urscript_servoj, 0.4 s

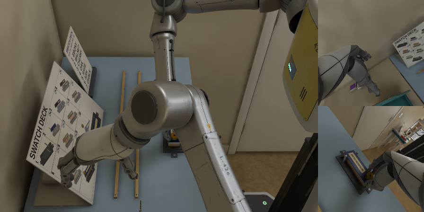R joints 73 31 -104 102 103 -77 -125, 431 -118 64, 0 1 -100, -90 -43 0, 27, tips 15 29 134, 26 71 136, 7 71 135, -11 44 71. L joints 51 64 -25 126 60 -98 56, 617 302 478, 0 0 -100, -100 0 0, 104, tips 9 10 133, 25 -112 135, 6 -113 135, -11 -113 131. Torso joints 922. Base. Camera 527 689 1076, -3 -69 -73, -100 2 2
servoj([1.2756, 0.5330, -1.8128, 1.7836, 1.8043, -1.3496, -2.1823]) # right
rq_move(190) # right
set_thumb([0.015, 0.029, 0.134]) # right
set_index([0.026, 0.071, 0.136]) # right
set_middle([0.007, 0.071, 0.135]) # right
set_ring([-0.011, 0.044, 0.071]) # right
servoj([0.8841, 1.1132, -0.4288, 2.1927, 1.0546, -1.7170, 0.9842]) # left
rq_move(0) # left
set_thumb([0.009, 0.010, 0.133]) # left
set_index([0.025, -0.112, 0.135]) # left
set_middle([0.006, -0.113, 0.135]) # left
set_ring([-0.011, -0.113, 0.131]) # left
set_torso([0.922])
set_base([0.000, 0.000, 0.0000])

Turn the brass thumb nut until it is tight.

servoj([1.2302, 0.5997, -1.7583, 1.7626, 1.8763, -1.2452, -1.9849]) # right
rq_move(205) # right
set_thumb([0.015, 0.032, 0.134]) # right
set_index([0.025, 0.067, 0.135]) # right
set_middle([0.007, 0.068, 0.135]) # right
servoj([0.8809, 1.1109, -0.4315, 2.1934, 1.0495, -1.7144, 0.9853]) # left
set_torso([0.924])
set_base([0.000, 0.000, 0.0001])
